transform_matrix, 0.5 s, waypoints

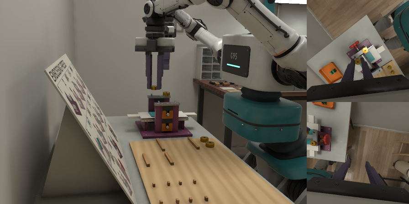R 313 -325 993, 0 0 -100, 1 -100 0, 60. L 401 -81 948, 0 1 -100, -89 45 1, 24. Base. Camera 602 976 1122, -18 -96 -21, -98 18 2
right matrix: 1.000 0.010 -0.005 0.313 0.010 -1.000 -0.001 -0.325 -0.005 0.001 -1.000 0.993; gripper: 0.060
left matrix: -0.452 -0.892 -0.003 0.401 -0.892 0.452 0.008 -0.081 -0.006 0.006 -1.000 0.948; gripper: 0.024
base: 0.000 0.000 0.000

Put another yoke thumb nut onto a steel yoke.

right matrix: 1.000 0.009 -0.003 0.313 0.009 -1.000 0.002 -0.325 -0.003 -0.002 -1.000 0.993
left matrix: -0.343 -0.940 0.002 0.408 -0.940 0.343 0.000 -0.096 -0.001 -0.002 -1.000 0.937; gripper: 0.000
